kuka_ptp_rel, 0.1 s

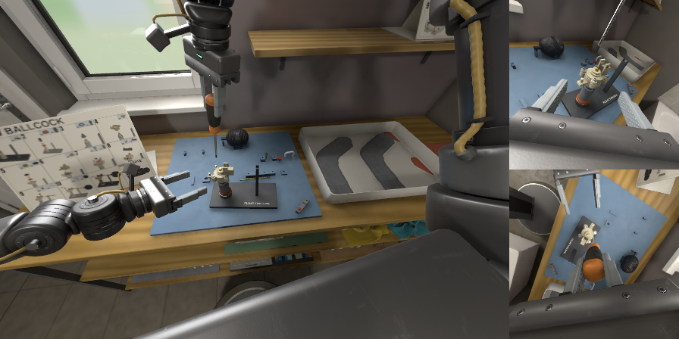R joints 137 7 -109 91 -67 44 -122, 499 -31 1194, 7 13 -99, 86 49 12, 28. L joints 69 54 -90 136 -8 -23 -97, 452 68 1000, 42 -85 -31, -86 -48 14, 88. Torso joints 706. Base. Head -16 50. Camera 125 -21 1398, 62 -18 -76, -28 -96 0

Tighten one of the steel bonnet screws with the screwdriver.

R: PTP_REL {A1 0.87, A2 -1.12, A3 -1.65, A4 -1.00, A5 -0.02, A6 1.69, A7 -4.89}
R: GRIP(0.4)
L: PTP_REL {A1 -0.24, A2 -1.80, A3 -1.16, A4 -1.19, A5 1.79, A6 -0.64, A7 -2.65}
L: GRIP(87.7)
